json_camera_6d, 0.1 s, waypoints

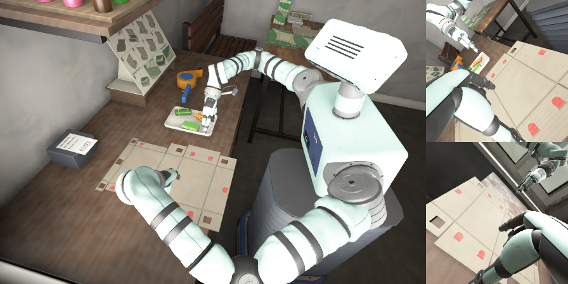R -19 -60 907, -10 74 67, -34 60 -72, 60, tips 13 -10 103, 13 89 104, 6 36 63. L -126 145 695, -5 65 76, -34 70 -63, 61, tips 13 11 103, 13 -89 104, 5 -37 62. Base. Camera 725, 8 -70 -71
{"right": {"position": [-0.019, -0.060, 0.907], "rotation": [0.936, 0.297, -0.188, -0.337, 0.604, -0.722], "gripper": 0.060, "thumb": [0.013, -0.010, 0.103], "index": [0.013, 0.089, 0.104], "middle": [0.006, 0.036, 0.063]}, "left": {"position": [-0.126, 0.145, 0.695], "rotation": [0.938, 0.294, -0.185, -0.343, 0.700, -0.626], "gripper": 0.061, "thumb": [0.013, 0.011, 0.103], "index": [0.013, -0.089, 0.104], "middle": [0.005, -0.037, 0.062]}, "base": [0.000, 0.000, 0.000]}

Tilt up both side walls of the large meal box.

{"right": {"position": [-0.019, -0.059, 0.907], "rotation": [0.935, 0.299, -0.190, -0.339, 0.604, -0.721], "gripper": 0.061, "thumb": [0.013, -0.010, 0.103], "index": [0.014, 0.089, 0.104], "middle": [0.005, 0.036, 0.064]}, "left": {"position": [-0.127, 0.146, 0.695], "rotation": [0.938, 0.294, -0.186, -0.344, 0.701, -0.625], "gripper": 0.061, "thumb": [0.013, 0.010, 0.103], "index": [0.014, -0.089, 0.104], "middle": [0.005, -0.036, 0.064]}, "base": [0.003, -0.009, 0.039]}
